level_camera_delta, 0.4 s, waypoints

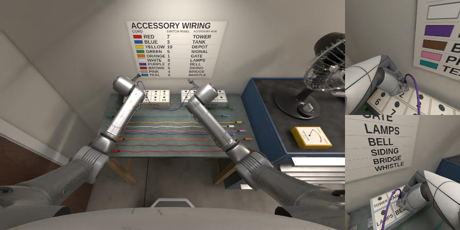R 141 619 590, -35 87 36, 72 0 69, 1, tips 16 38 135, 17 61 136, 7 48 69, -11 46 61. L -209 620 638, 35 86 36, 71 0 -70, 0, tips 16 -38 135, 17 -60 136, 7 -49 68, -11 -47 60. Base. Head 0 54. Camera 703, 0 81 58, 100 0 0

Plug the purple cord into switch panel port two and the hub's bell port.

R500504499500500500499t503512496i502488495m500500500r500499499 L500505499t502479493i503519493m500501500r500501500 B500500500 E501500
